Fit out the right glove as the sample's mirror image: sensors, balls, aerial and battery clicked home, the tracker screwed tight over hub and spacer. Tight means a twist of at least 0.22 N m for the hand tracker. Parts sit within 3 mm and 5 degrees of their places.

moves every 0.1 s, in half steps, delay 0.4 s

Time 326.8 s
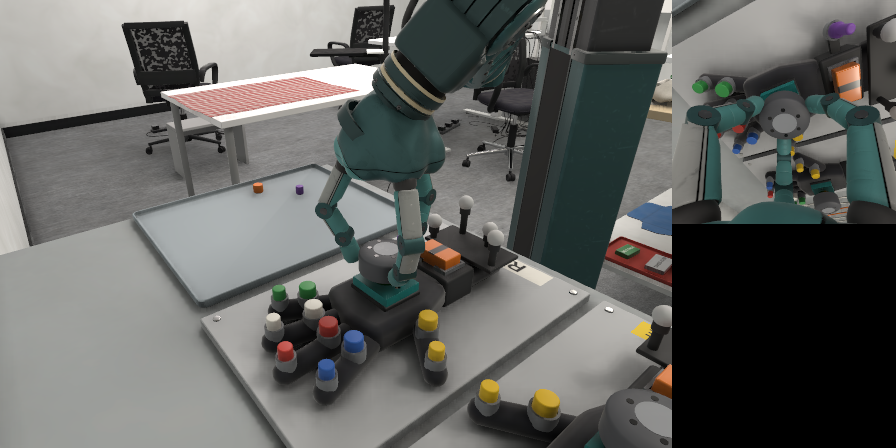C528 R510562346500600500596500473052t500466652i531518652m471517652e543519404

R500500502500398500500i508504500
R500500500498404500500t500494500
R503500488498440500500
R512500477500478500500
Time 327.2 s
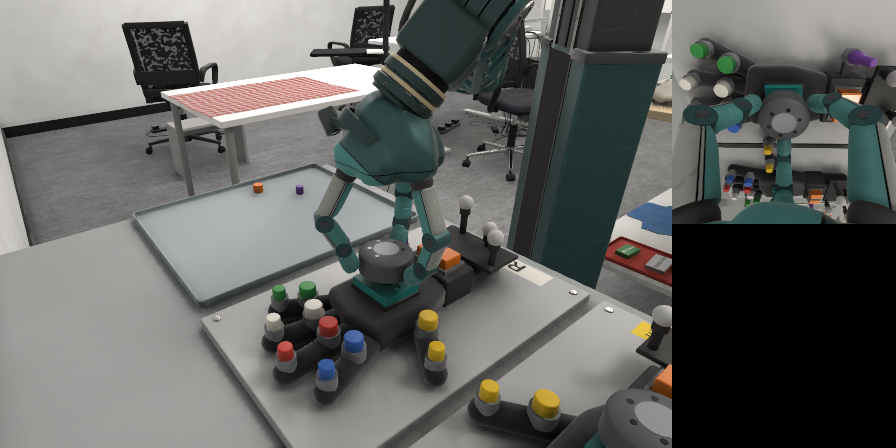C528 R511563346500600500597500523058t500462653i533519652m468518652e544524411

R538500475
R560500477
R557500460
R533500438i492495500
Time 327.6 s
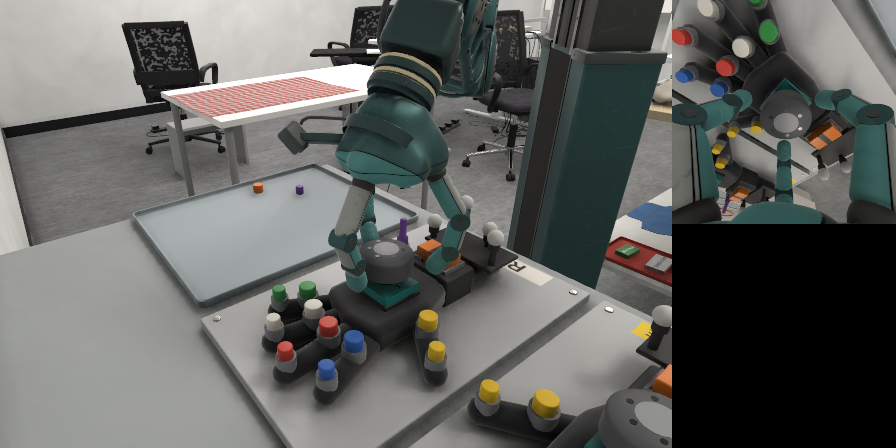C528 R511563345500600500565500576077t500452652i540523652m460523652e543527417

R492500427i489494500
R451500434i487493500
R422502470i494496500
R421504510
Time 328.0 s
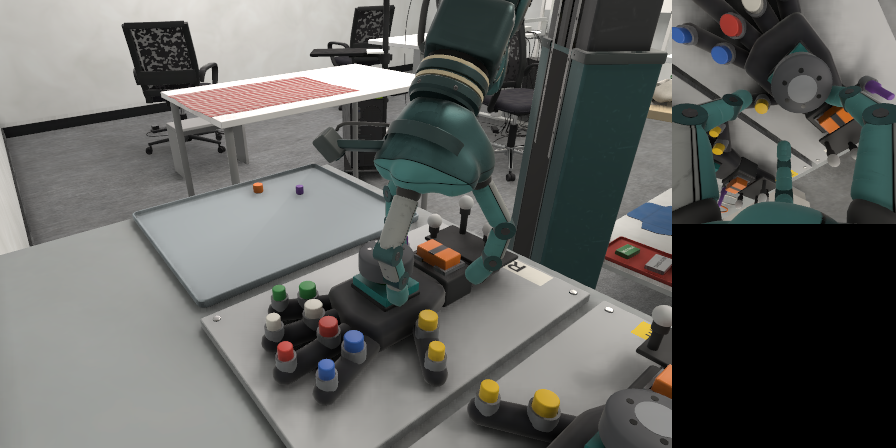C528 R521563340500600501563499577084t500452652i549528652m460523652e546526414

R442504550498500500500i504502501
R476504572i507504501
R518504574i510506501
R553506560i511507501
